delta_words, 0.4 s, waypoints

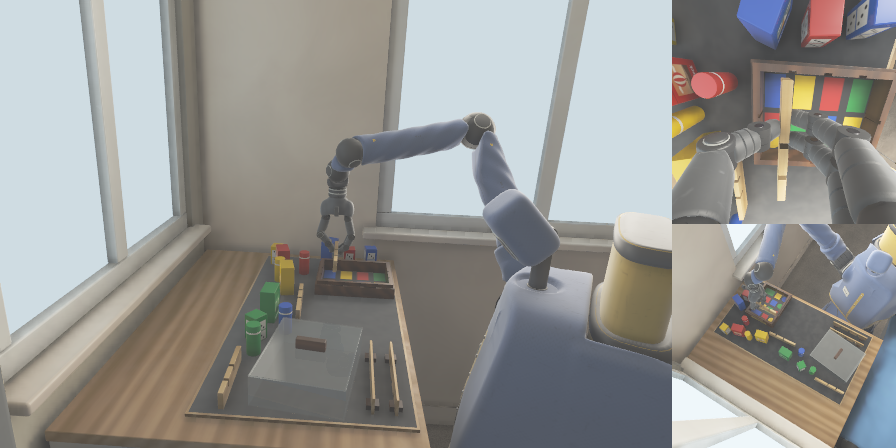R 24 541 1475, 2 100 0, 100 -2 -4, 6, tips 0 -14 175, 15 14 177, -15 15 177. Base. Camera 672, 1 30 95, 100 -4 0

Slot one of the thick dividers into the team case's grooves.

R right 10 down 22 away 8 tipaway 0 close 6t500522489i500483492m500481492 B500500500
